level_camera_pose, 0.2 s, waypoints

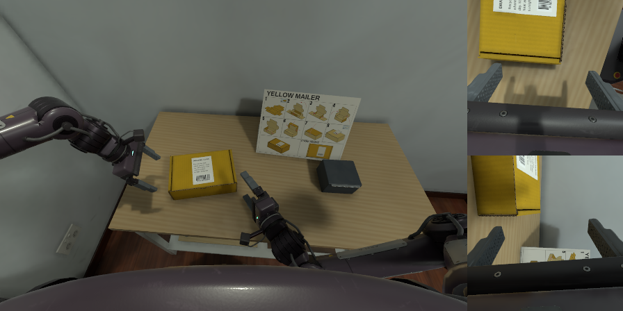R 40 559 273, -45 21 87, -9 -98 18, 110. L -254 535 315, 42 91 6, 14 0 -99, 110. Base. Head 0 54. Camera 699, 0 81 58, 100 0 0
R510640318455521587491402518110 L436634329542591506514500401110 B500500500 E500500

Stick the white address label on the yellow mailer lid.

done
